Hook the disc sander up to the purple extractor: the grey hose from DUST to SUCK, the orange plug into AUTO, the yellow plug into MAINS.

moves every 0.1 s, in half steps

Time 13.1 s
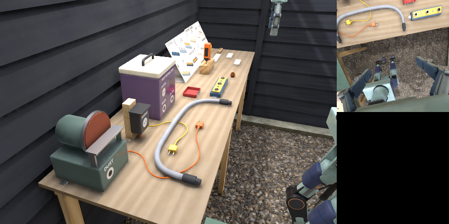C530 R609563529500600501528499596138e666506462

hold
B504502500
B514508500
B528516501
B540522501
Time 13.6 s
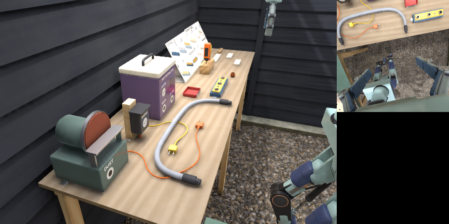C530 R600563527499600501528500596138e660506460

B547526501
B549527500
B545525500
B537521501
B525514501
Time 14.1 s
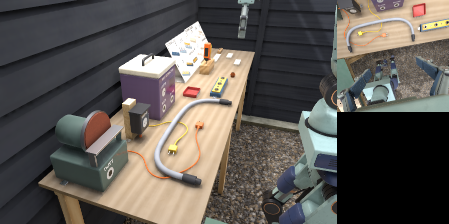C530 R573564520500600501528499596138e632506454

B512507500
hold
hold
hold
hold
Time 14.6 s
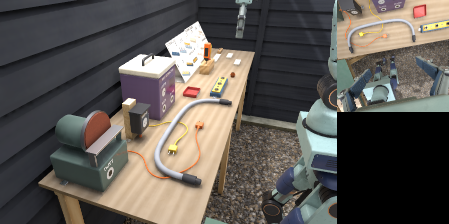C530 R572563520500600501528499596138e629506453

hold
hold
R493510500500496500460
R484524499502490501460
R469546496502480501460
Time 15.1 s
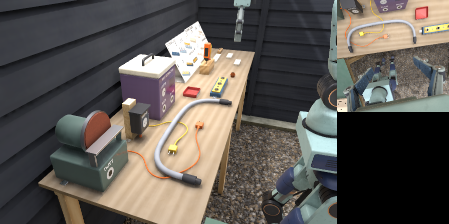C530 R570567520499600501523499597121e629507453

R457564496502472501460
R447576497503466502460
R443584496503462502466
R442586493503462502500
R441586495505462503500
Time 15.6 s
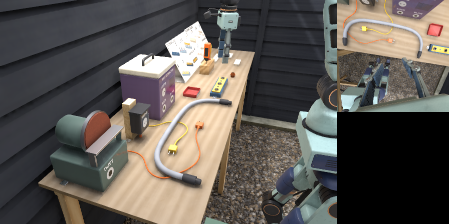C530 R555589519498600503490497599066e620508455

R441586495505462503500
R441586495505462503500
R441588495505462503500
R443584496503462502500
R443584496503460502500
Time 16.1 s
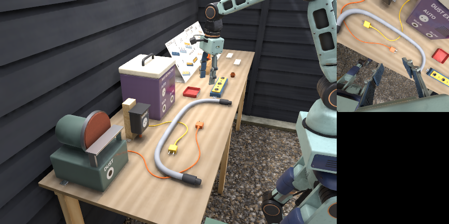C530 R539613518495600505455494589066e607513459

R442584498504462505500
R441586495504462505500
R438586496505462503500
R438582496505462503500
R436580496503462502500
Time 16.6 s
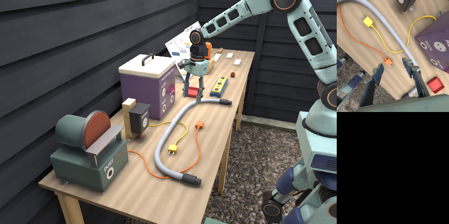C530 R523636516491599506427490567066e592523465

R433576497503462502500
R428574496504462505500e446552520
R431566496504464505500
R437556494505468503500
R453540498503478502500
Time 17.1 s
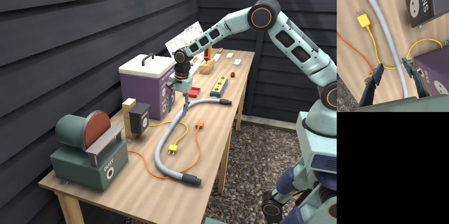C530 R505654515489599505409487540066e578537471

R471524497501486503500
R486510500
hold
hold
hold
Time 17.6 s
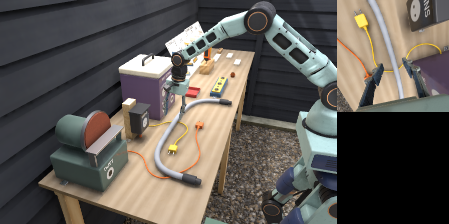C530 R502656515487599505408486536066e575541472

hold
R499510502500500500485
R498522503500500500481
R495538504
R493548503
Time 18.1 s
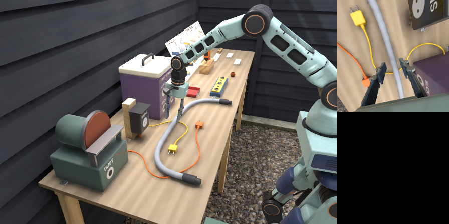C530 R501662515487599505408487536047e574543473

R493550503
R495546504
R496536502
R496526502
R499514502
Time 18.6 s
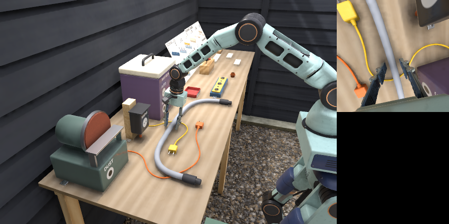C530 R500672516487599505408487536047e570550476

hold
R500500500
R498500499500500500460
R500500500500500500460
R500500500500500500460
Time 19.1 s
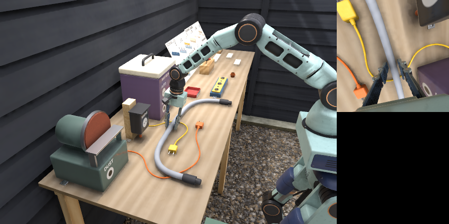C530 R500672516487599505408486536028e570550476

R500498500500500500466
hold
hold
R500498500
R502488497502500501500
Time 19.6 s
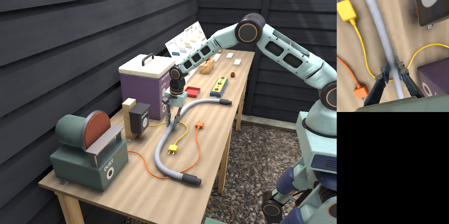C530 R500672516487599505408486536022e570550476

R506474494502500504500
R512448489503500507500
R516426482503500509500
R520408477505500510500
R524400475503500509500e557424461
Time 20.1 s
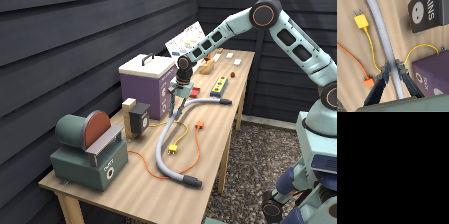C530 R504654512479597509409477536022e579536471

R522396474503500509500
R516398475503500509500
R511396472504498512500
R505400470503500509500
R496398466503500509500
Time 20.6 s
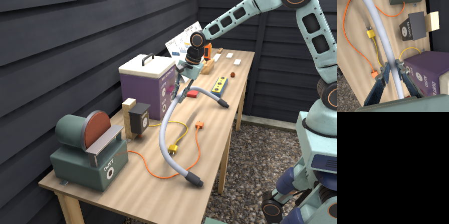C530 R507627504469594512412467534022e596519461

R491402463503500509500
R488400463503500509500
R488402463503500509500
R477410466503500509500
R469422470503500509500
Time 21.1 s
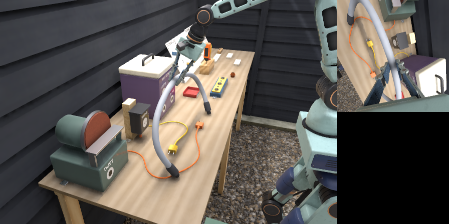C530 R503601494461591515416458533022e609512453

R458442477503500507500
R450458484503500507500
R456476490501500506500
R471488493
R496498495
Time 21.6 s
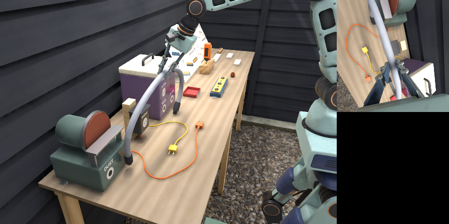C530 R493593491457589516417454532022e605513452

R521508490
R548520481499500497500
R570528474497500493500
R583542468497500491500
R587552466497500491500
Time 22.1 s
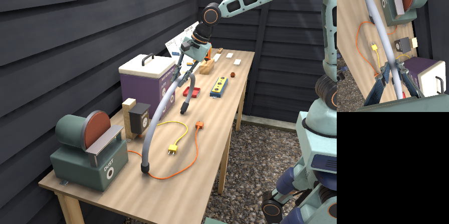C530 R509602484461591515416458533022e615509450

R583564468496500488500
R576574471494500487500
R568580473494500487500
R564584475497500486500
R560588477497500486500
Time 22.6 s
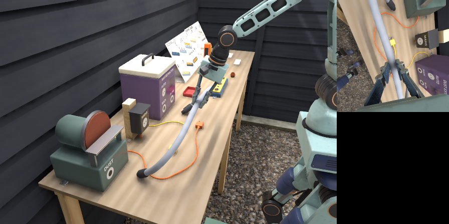C530 R529623477471595512411469534022e620508449

R555590478494500487500
R553594482493500486500
R547592483495500485500e448516502
R539594485495500485500e437522502
R533596486494500487500
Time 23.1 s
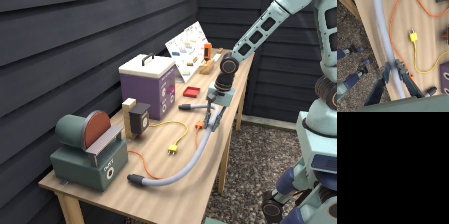C530 R541650472484599506408483536022e608512450

R524582492495500490500
R517568497497500491500
R509564497498500492500
R507562497498500492500
R504550498499500494500
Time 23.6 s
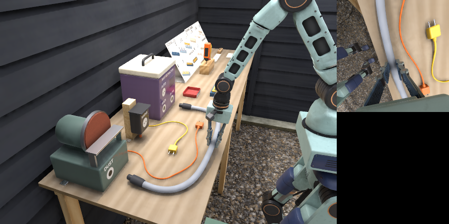C530 R545669471493600503407492536022e591521454

R503534499498500496500
R500514500
hold
hold
hold
hold
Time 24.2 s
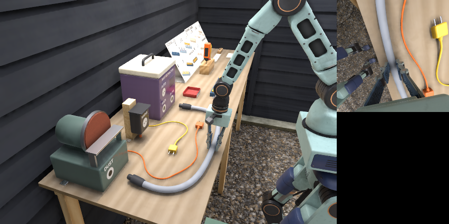C530 R545672471494600502407493536022e588524456

R500500500500500500534
hold
hold
hold
hold
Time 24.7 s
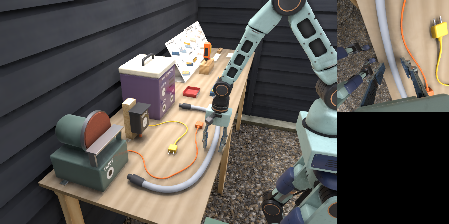C530 R545672471494600502407493536056e588524456

hold
R502494501500500500509
R503482499
R499464497500502500500
R493444493499506502500
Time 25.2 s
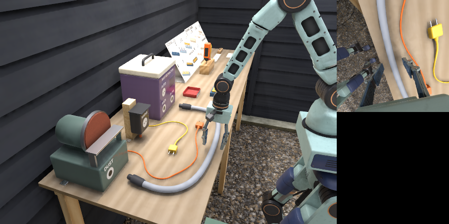C530 R545666470493600502407493537065e591521455

R482442484498512503500
R467456474498522506500
R454470465497530508500
R446480458493534510500
R445484459493534510500
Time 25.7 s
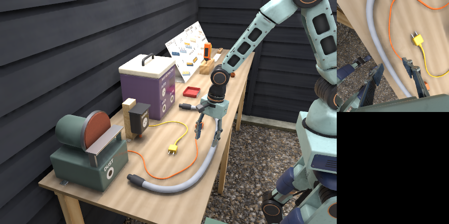C530 R534656462486599501420489559065e597517448

R444484458495536511500
R445484457495534511500
R442482457494536513500e492506461
R444484458493536510500
R444484458495534511500
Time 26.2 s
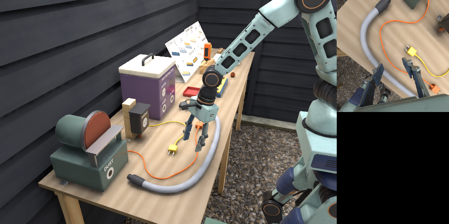C530 R518652450478597502446486583065e594519439

R445484459495534511500
R445482459494534513500
R442484457494536513500
R444484458495536511500
R444484458495534511500
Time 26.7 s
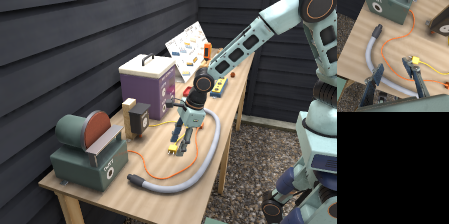C530 R503647439469595506477487596065e592522427

R444484458495534511500
R447490461495534511500
R447496461494536513500
R449506462494536513500
R449514464494536513500
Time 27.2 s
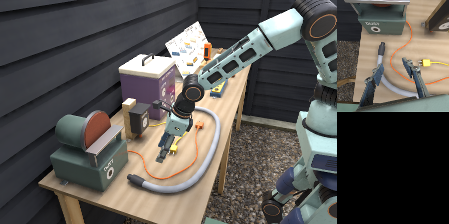C530 R489646428463592512511491599065e588530413

R449524464495536511500
R454532465497536512500
R457538467497534512500
R462538470495530511500
R469532478496524509500
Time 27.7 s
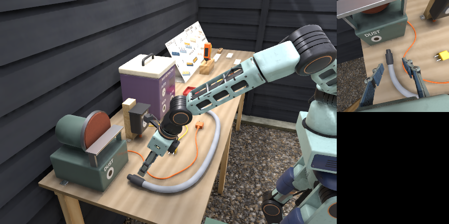C530 R477656419460589521542498591065e582547397

R479522484497516508500e494540470
R488510492498508506500e498524482
R497504498
hold
hold
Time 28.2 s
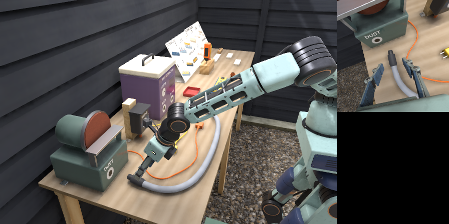C530 R475658418458588522547500588065e581552393

hold
hold
R496510499502500501488
R492522502502502504500
R486536500505502508500
R482546502505500510500
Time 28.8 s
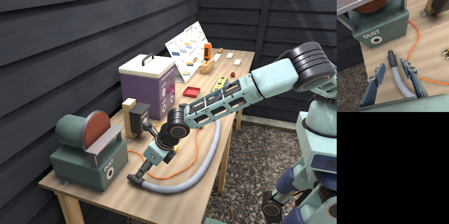C530 R474662418456587524548500588053e580556391

R481550504
R483546508502500504500
R487534506
R491524503
R496512502
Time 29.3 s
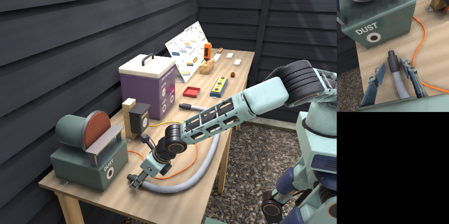C530 R470673419453584526548500588053e576565390

hold
R500500500
R500500500499500502460
R500500500500500500460
R500498500500500500460
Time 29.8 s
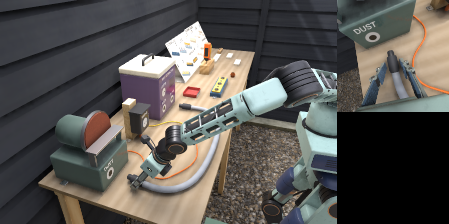C530 R470674419453584526548500588041e576566390

R500500500500500500460
hold
hold
R500498500
R497488501498496499500
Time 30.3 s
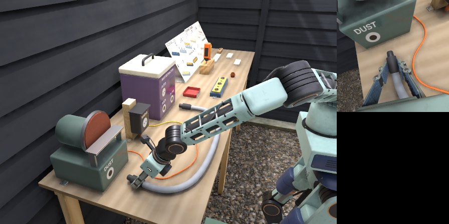C530 R470673419453584526548500588032e576566390

R492476497498492496500
R476464494498488492500
R460458488497484491500
R460468488495486490500
R471484493497492493500
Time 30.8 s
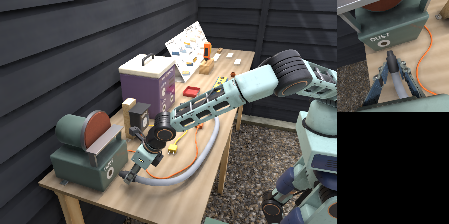C530 R463665418456588518538500593032e571562399

R484496495499496497500
hold
R500498500
R502498501498500499500
hold
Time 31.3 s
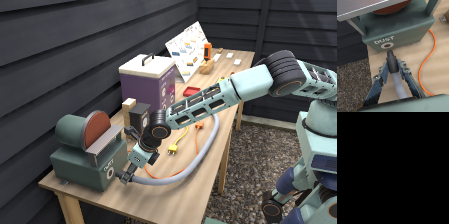C530 R461665417456588517536500593032e570562400

hold
R500500500
hold
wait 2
R493500500
R484502502
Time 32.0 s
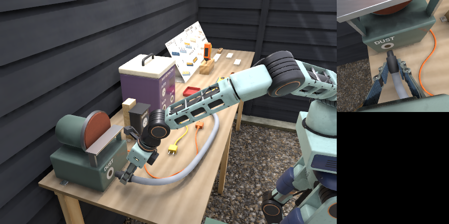C530 R460665417456588517536500593032e570563401

R475504505499502497500
R472502506
R474500507
R476498508
R478500507
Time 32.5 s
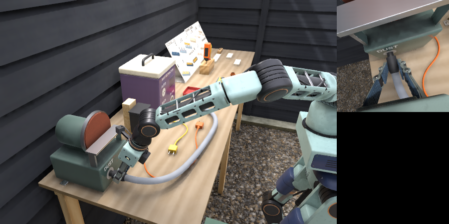C530 R453665419458589517537500593032e565569404

R481502507
R485502505
hold
hold
R488502504
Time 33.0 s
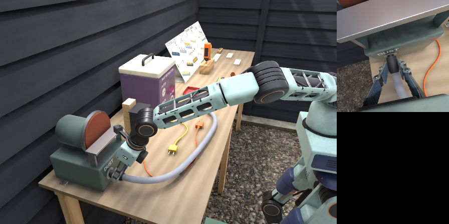C530 R452665420457589517537500593032e564571406

R481502507
R475502510
R470502509
R475502510
hold
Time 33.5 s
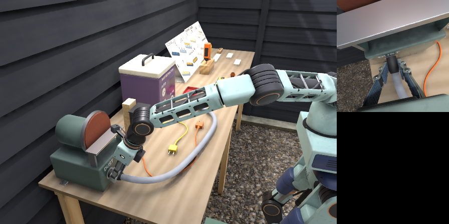C530 R450665420459590517537500593031e562574408

hold
R494500501
R508500495
R510500495
hold
